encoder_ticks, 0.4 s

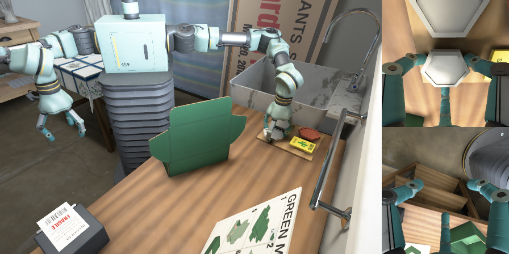R joints 90 46 -81 120 -127 121 83, 423 -201 918, 0 0 -100, -64 77 0, 85, tips 0 -51 146, 44 25 147, -44 25 147. L joints 66 89 -80 99 -119 92 58, 349 567 797, 0 0 -100, 25 97 0, 71, tips 0 44 147, 38 -22 147, -37 -21 146. Torso joints 282. Base. Camera 1028 166 1362, -80 6 -60, 8 100 0
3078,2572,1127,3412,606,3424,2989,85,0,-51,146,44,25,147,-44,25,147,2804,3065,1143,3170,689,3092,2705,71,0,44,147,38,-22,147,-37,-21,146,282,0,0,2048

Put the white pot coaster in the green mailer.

3078,2572,1127,3412,606,3424,2989,86,0,-51,146,45,26,147,-45,26,147,2834,3076,1179,3183,666,3176,2670,56,0,34,145,25,-14,144,-24,-15,143,282,0,0,2048
